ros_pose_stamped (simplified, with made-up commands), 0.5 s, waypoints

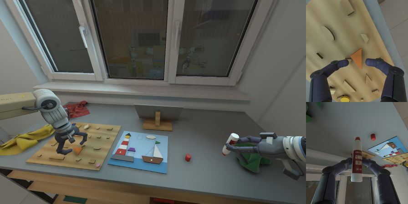R 443 -217 192, 51 48 -71, -68 73 0, 19, tips 0 -18 146, 0 18 146. L 347 510 38, 1 0 -100, -92 39 -1, 37, tips 0 27 130, 0 -27 131. Base. Head 14 31. Camera 117 23 543, 83 21 -52, 25 -97 0
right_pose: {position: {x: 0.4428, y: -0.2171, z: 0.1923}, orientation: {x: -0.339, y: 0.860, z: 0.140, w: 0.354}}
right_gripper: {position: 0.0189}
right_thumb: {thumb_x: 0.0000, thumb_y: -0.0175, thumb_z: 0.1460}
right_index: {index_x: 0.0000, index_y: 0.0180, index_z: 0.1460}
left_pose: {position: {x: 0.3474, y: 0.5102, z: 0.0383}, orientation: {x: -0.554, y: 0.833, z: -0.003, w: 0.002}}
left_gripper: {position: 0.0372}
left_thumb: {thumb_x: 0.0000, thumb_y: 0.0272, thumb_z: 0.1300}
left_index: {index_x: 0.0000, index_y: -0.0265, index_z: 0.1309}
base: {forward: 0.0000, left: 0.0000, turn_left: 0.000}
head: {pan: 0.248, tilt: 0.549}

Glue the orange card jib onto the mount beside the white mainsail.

right_pose: {position: {x: 0.4428, y: -0.2169, z: 0.1925}, orientation: {x: -0.339, y: 0.860, z: 0.140, w: 0.354}}
right_gripper: {position: 0.0035}
right_thumb: {thumb_x: 0.0000, thumb_y: 0.0037, thumb_z: 0.1368}
right_index: {index_x: 0.0000, index_y: -0.0126, index_z: 0.1304}
left_pose: {position: {x: 0.3505, y: 0.5044, z: 0.0110}, orientation: {x: -0.553, y: 0.833, z: -0.002, w: 0.000}}
left_gripper: {position: 0.0369}
left_thumb: {thumb_x: 0.0000, thumb_y: 0.0266, thumb_z: 0.1295}
left_index: {index_x: 0.0000, index_y: -0.0264, index_z: 0.1310}
